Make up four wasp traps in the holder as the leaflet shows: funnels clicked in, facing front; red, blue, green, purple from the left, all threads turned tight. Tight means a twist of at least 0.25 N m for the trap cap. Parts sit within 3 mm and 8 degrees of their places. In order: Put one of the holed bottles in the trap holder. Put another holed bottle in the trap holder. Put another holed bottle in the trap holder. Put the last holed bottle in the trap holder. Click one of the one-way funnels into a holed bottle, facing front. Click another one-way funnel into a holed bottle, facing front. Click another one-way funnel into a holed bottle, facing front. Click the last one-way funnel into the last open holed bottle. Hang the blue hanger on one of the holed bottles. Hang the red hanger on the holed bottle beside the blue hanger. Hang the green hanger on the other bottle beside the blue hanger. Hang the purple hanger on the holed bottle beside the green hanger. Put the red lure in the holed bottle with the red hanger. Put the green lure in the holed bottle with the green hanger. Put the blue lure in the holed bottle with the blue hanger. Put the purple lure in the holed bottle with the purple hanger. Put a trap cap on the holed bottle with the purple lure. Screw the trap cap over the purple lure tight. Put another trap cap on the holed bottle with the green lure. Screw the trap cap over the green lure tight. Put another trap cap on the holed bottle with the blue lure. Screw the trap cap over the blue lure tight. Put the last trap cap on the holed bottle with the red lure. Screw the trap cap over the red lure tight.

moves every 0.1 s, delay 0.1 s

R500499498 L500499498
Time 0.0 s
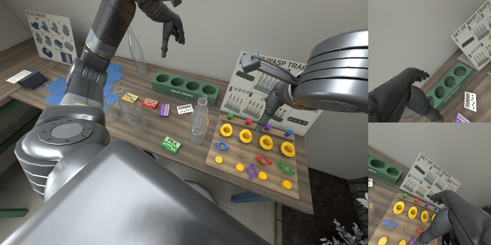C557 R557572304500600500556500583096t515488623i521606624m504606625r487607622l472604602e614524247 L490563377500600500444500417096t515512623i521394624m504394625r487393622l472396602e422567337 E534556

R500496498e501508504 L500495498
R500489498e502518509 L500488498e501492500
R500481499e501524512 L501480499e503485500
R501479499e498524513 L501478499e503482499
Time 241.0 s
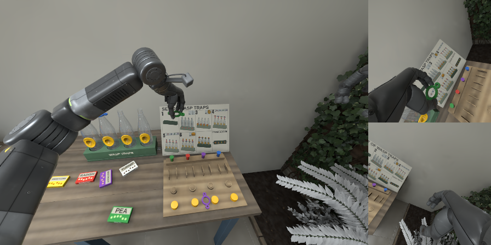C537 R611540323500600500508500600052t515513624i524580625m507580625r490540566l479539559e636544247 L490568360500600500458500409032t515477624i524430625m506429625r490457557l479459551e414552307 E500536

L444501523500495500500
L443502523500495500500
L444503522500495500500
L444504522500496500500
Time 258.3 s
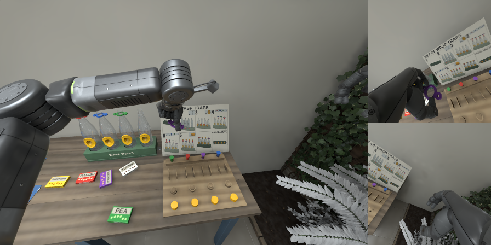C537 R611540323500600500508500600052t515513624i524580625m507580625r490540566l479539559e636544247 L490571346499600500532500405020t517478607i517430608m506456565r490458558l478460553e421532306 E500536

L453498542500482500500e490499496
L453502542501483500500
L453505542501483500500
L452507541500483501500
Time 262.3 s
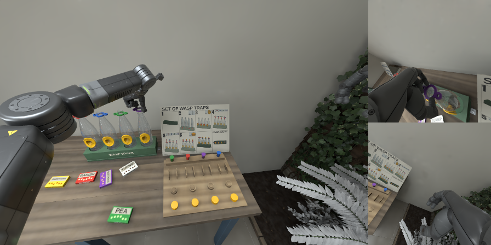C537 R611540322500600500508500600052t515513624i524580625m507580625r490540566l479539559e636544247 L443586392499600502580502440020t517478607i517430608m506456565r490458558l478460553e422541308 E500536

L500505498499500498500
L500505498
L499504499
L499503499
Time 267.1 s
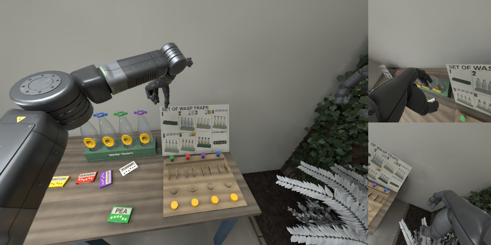C537 R611540323500600500508500600052t515513624i524580625m507580625r490540566l479539559e636544247 L477569378500600501574500433047t515482625i523419626m506422625r490460566l479461560e436530308 E500536

L531542487500505500500t500498500i500505500e513516506
L522551490500504500500t500497499i500502499
L517554491500504500500t500499500i500502500
L516555492500504500500i500501500
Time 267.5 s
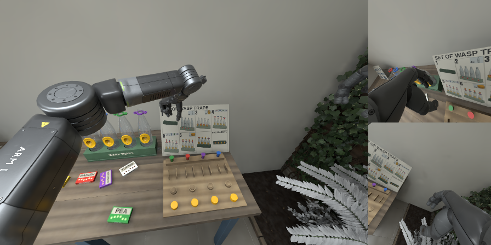C537 R611540323500600500508500600052t515513624i524580625m507580625r490540566l479539559e635544247 L489585374500600500571500429040t515480624i523425625m506425625r490460566l479461560e441536310 E500536

L516555492500504500500
L517555492500504499500e511527504
L516555492500504500500
L516554492500504500500
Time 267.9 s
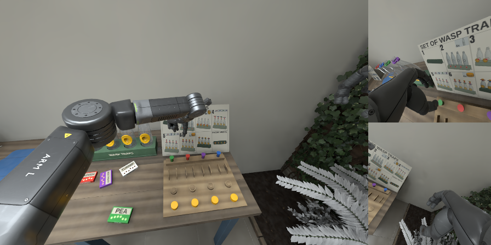C537 R611540323500600500508500600052t515513624i524580625m507580625r490540566l479539559e636544247 L496607371500600500567500426040t515481625i523425625m506426625r490460566l479461560e444548312 E500536

L516555492500504500500
L516555492500504499500
L516553492500504500500
L513542494500503500500e513537495
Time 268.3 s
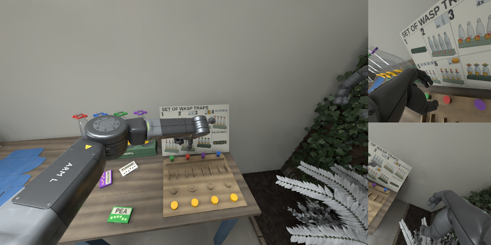C537 R611540323500600500508500600052t515513624i524580625m507580625r490540566l479539559e636544247 L502628369500600499563500422040t515481625i523425625m506426625r490460566l479461560e449559313 E500536

L508528496501502500500e508532495
L503513497e503519497
L500504498e500507498
hold
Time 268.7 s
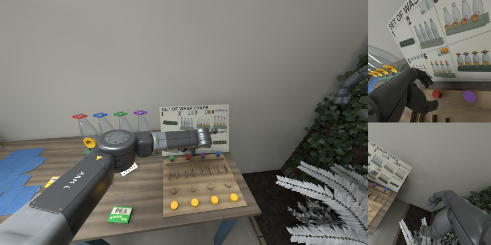C537 R610540323500600500508500600052t515513624i524580625m507580625r490540566l479539559e635544247 L506638367499600500561500421040t515481625i523425625m506426625r490460566l479461560e452571311 E500536

hold
hold
L499507500e503509498
L499514500e504518496
L499520499e504524494
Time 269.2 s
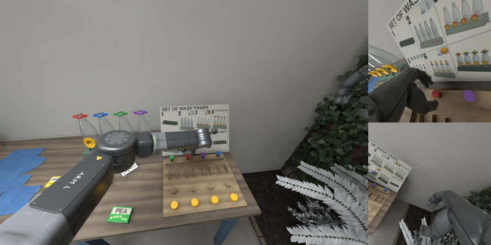C537 R610540323500600500508500600052t515513624i524580625m507580625r490540566l479539559e635544247 L506639367500600500561500421040t515481625i523425625m506426625r490460566l479461560e452572311 E500536

L498518499500500499500e503523494
L499512499e502516495
hold
L499500499
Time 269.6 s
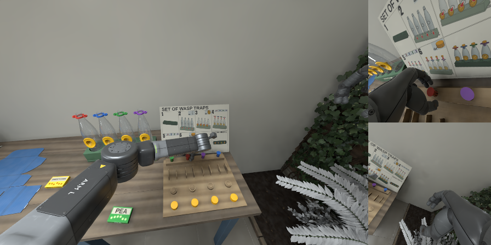C537 R610540323500600500508500600052t515513624i524580625m507580625r490540566l479539559e635544247 L505646367500600499561499421040t515481625i523425625m506426625r490460566l479461560e453580309 E500536

L499499499t500496500i500503500m500503500
Lt500491500i500509500m500509500
Lt500487500i500512500m500512500
Lt500494500i500507500m500506500
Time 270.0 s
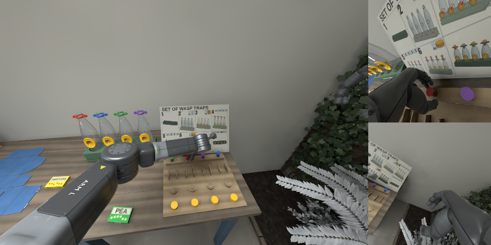C537 R610540323500600500508500600052t515513624i524580625m507580625r490540566l479539559e635544247 L506647367500600500561500421033t515477625i523429626m506429626r490460566l479461560e453581309 E500536

Lt500494498i500503499m500503499l500500499
Lt500498500i500503500m500503500l501500500
Lt500499500i500501500m500501500
Lt500496499i500503499m500502499r500500499l500500499
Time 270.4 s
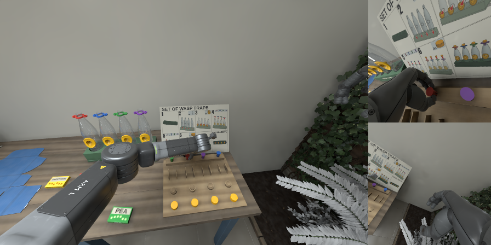C537 R611540323500600500508500600052t515513624i524580625m507580625r490540566l479539559e635544247 L506647367500600500561500421016t515468624i523437625m506437625r490460566l479461559e453581309 E500536

Lt500499500i500502500m500502500r500500501l499500500
Lt500498500i500501500m500501500r499500500
Lt500495499i500502500m500503500r500500499l500500499
Lt501490497i499504499m500504498r500500497l501499497
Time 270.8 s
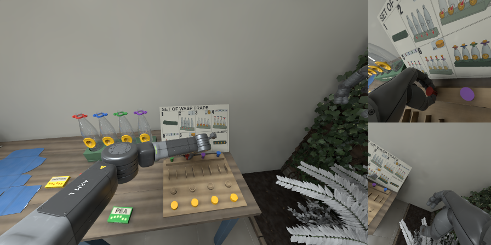C537 R610540323500600500508500600052t515513624i524580625m507580625r490540566l479539559e635544247 L506647368500600500561500421013t515467624i523439625m506439625r490460566l478461559e453580309 E500536

Lr500500497
Lt500491497i499506498m500505498r500500497l501499497
Lr500500497
Lr500500497l500500498
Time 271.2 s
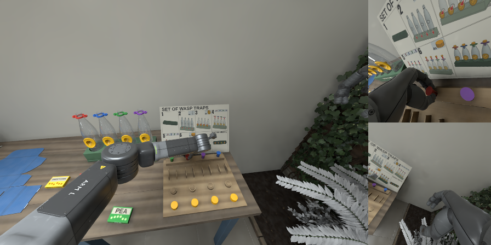C537 R610540323500600500508500600052t515513624i524580625m507580625r490540566l479539559e635544247 L505647368500600500561500421009t516464623i523440625m506440625r490460562l479460556e453580309 E500536

Lt501493498i500504499r500500497l500500498
Lt501495499i500503500m500503499l500499498
L499493499r500499498l500499498
L499482499i499503499r500499498
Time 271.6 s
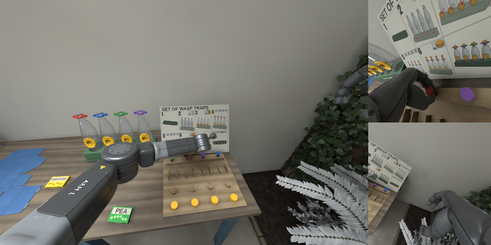C537 R610540323500600500508500600052t515513624i524580625m507580625r490540566l479539559e635544247 L506647367500600500561500421009t515465624i524441625m506440625r490460559l479460553e453581309 E500536

L498470499m500504499l500499499
L495461499t500495499m500503499r499499499
L488455500i500502499e485476507
L478451502t500495499r500499501l501501501e477473507
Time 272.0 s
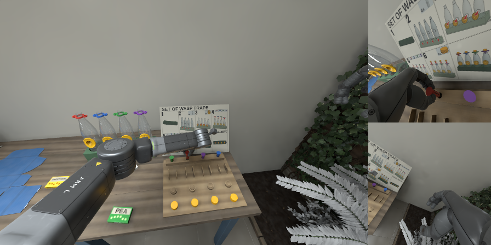C537 R610540323500600500508500600052t515513624i524580625m507580625r490540566l479539559e635544247 L505637367500600500561500421010t515465624i524441625m506440625r490459557l478458552e450576310 E500536

L469450503t500496499i500501500m500502499e471472506
L466450503r500500502l501501502
L465449503500500500500
L466449503t500497499
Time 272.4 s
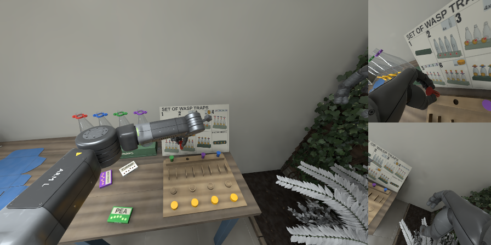C537 R610540323500600500508500600052t515513624i524580625m507580625r490540566l479539559e636544247 L495619369500600500561500421010t515465624i524440625m506440625r490458558l479459553e439566312 E500536

L465449503r500500501l500500501
L466449503t500498499m500502499e474472496
L465449503r500500502l500501501e475472495
L465449503t501496499r500500501e477471494
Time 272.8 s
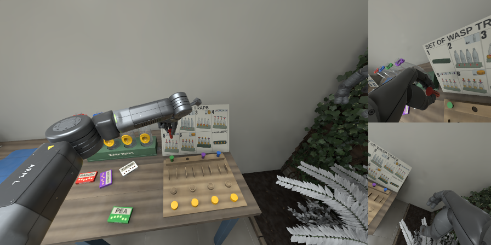C537 R611540323500600500508500600052t515513624i524580625m507580625r490540566l479539559e636544247 L483600370500600500561500421010t515466624i524441625m506440625r490458560l479459554e428557311 E500536

L465451503t501493498i499503499m500503499
L465448504t501491498i499504499m500504499r500499497l500499498
L463451503m500505498l501499498
L459454504l501499498
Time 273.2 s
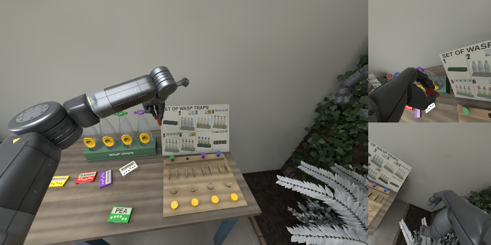C537 R611540323500600500508500600052t515513624i524580625m507580625r490540566l479539559e636544247 L470581372500600500561500421009t516465624i524441625m506440625r490458560l478460554e420547308 E500536

L455460504t501494499i499503499m500503499r500499498l500499498
L449466505t501496499i499502499r500500499l500499499
L445474505t500497499m500502499l500500501e473488485
L442482506t500498499i500501499r500501502
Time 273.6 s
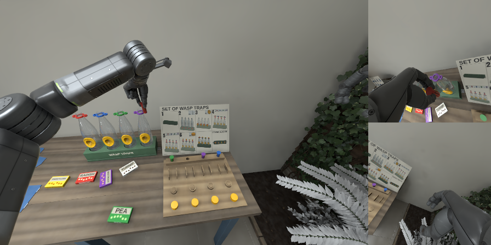C537 R611540323500600500508500600052t515513624i524580625m507580625r490540566l479539559e636544247 L454565374500600500561500421010t516465624i523441625m506440625r490457557l478459552e411540304 E500536

L440490506m500501499r500501503l500501503
L440497506i500501500r500501503
L439500506t500494498i500502499m500503499
L439501506t501490497i499505499m500505498r500500499l501500499e476505484
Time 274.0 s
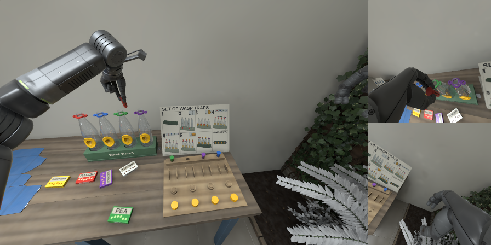C537 R611540323500600500508500600052t515513624i524580625m507580625r490540566l479539559e636544247 L432561376500600500561500421011t516466624i524440625m506440625r490459560l478460555e401540298 E500536

L439503506t501490497m500506498r500499497l501499498e478504484
L439504506i499505499e481503485
L439506506r499499497l500499498e484505488
L440506506t500492497e487505490
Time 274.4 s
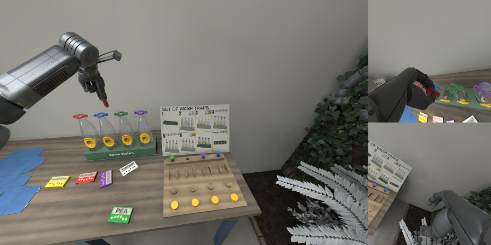C537 R611540323500600500508500600052t515513624i524580625m507580625r490540566l479539559e636544247 L409562379500600500561500421009t516465624i524441625m506440625r490458558l479459553e392542292 E500536

L440507506t500493498i499503499m500504499l500500498e489505490
L440508506t500494499m500503499l500500499e492504493
L440509505t500495499i499502499e495504496
L441508506r500500501l500500501e500502500
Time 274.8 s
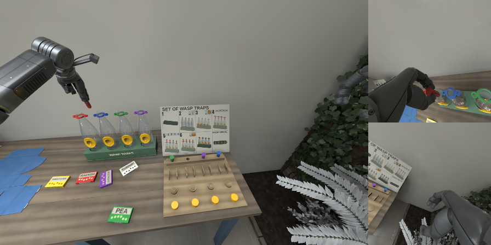C537 R611540323500600500508500600052t515513624i524580625m507580625r490540566l479539559e636544247 L386565382500600500561500421009t516465624i524441625m507440625r490458556l478458551e388543289 E500536

L449507505t500496499i500501500m499502499l501501502
L464504504t500497499r500501502l501501502
L481502502t500498499m500501499r500501503l501501503
L492500500t500499499i500501499r500501503
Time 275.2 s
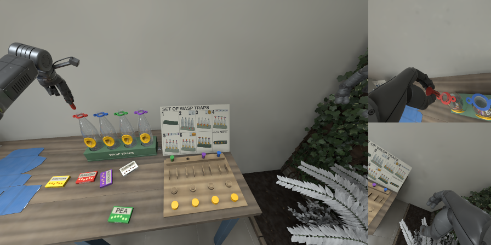C537 R611540323500600500508500600052t515513624i524580625m507580625r490540566l479539559e637544247 L367568384500600500561500421010t516465624i524441625m506440625r490458558l478459553e390543289 E500536

L498499499t500499500r500501503l500501503
Lt501496499i500501499m500502499
Lt501491498i499503500m500504499r500500499l500500499
Lt501489497i499504499m500505498r500499497
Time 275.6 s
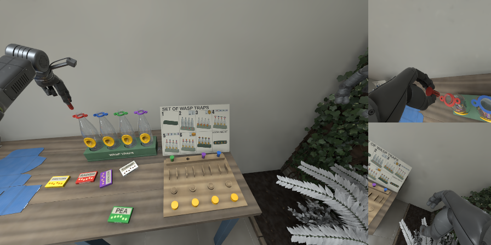C537 R611540323500600500508500600052t515513624i524580625m507580625r490540566l479539559e636544247 L365568384500600500561500421011t516466624i524441625m506440625r490459562l478460556e390543290 E500536

Li499505499m500506498l501499498
Lt500492497m500505498r500499497l501499498
Lt500494499i499503499m500504499l501499498
Lt500496499i499502499m500503499r500499498l500499498
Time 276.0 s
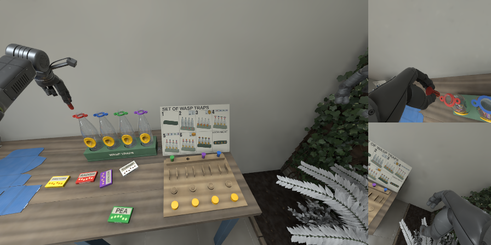C537 R611540323500600500508500600052t515513624i524580625m507580625r490540566l479539559e636544247 L365568384500600500561500421009t516464624i524441625m507440625r490458559l479459554e390543290 E500536

Lt500497499m500502499r500499500l500499500
Lt500497499i500501500r500500502l500501501
L501499498t500498499r500501503l501501502
Lt500497499r500501503l501501502
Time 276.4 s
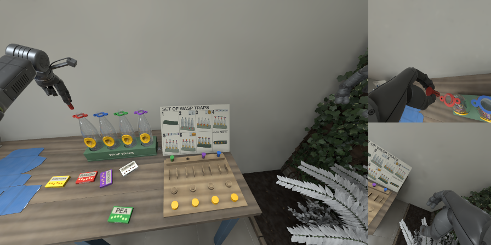C537 R611540323500600500508500600052t515513624i524580625m507580625r490540566l479539559e636544247 L365568384500600500561500421010t516466624i524441625m507440625r490458558l478459553e390543290 E500536

hold
Lt500496499l500500501
hold
Lt500495499r500500499
L502500499l500500499
L504501498500500501500t500496499
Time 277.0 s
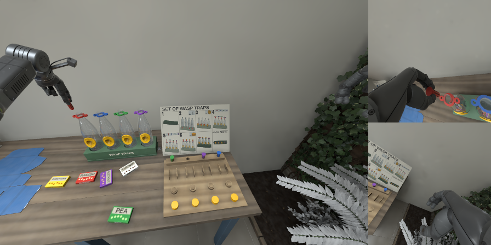C537 R611540323500600500508500600052t515513624i524580625m507580625r490540566l479539559e636544247 L365568384500600500561500421010t516465624i524441625m507440625r490458560l478460555e389544290 E500536

L505501498
L506501498501500501500t500498499l501500501
L506502498501500501500m500502500r500500501
L506502498t500498500r500500502
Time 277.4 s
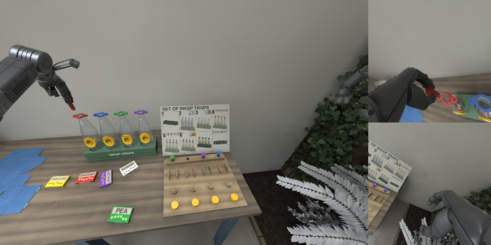C537 R611540323500600500508500600052t515513624i524580625m507580625r490540566l479539559e636544247 L367569384498600501561502421010t516466624i524441625m507440625r490459560l479460555e388544289 E500536

L505502497500500501500t500496499m499503499
L506501498500500501500t501495499r499500500
L506502498500500502500t500496499m500502499r500500499
L506502498t500498499
